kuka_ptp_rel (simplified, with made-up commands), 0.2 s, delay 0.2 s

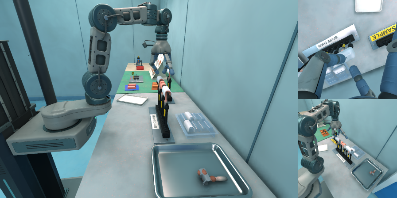R joints -14 -8 6 87 -1 87 9, 543 177 266, 0 0 -100, 97 26 0, 20, tips 0 -19 158, 124 0 138, 0 20 158, -124 0 138. Torso joints 535. Base. Camera 381 -592 435, 11 91 -40, 99 -12 0

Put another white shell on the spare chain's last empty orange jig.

PTP_REL {A1 3.03, A2 1.50, A3 3.30, A4 -1.42, A5 1.61, A6 -1.97, A7 -2.75}
GRIP(8.0)
SET_thumb({thumb_x 0.0, thumb_y -2.5, thumb_z -1.0})
SET_index({index_x -1.1, index_y 0.0, index_z 2.1})
SET_middle({middle_x 0.0, middle_y 0.9, middle_z -0.8})
SET_ring({ring_x 1.1, ring_y 0.0, ring_z 2.1})
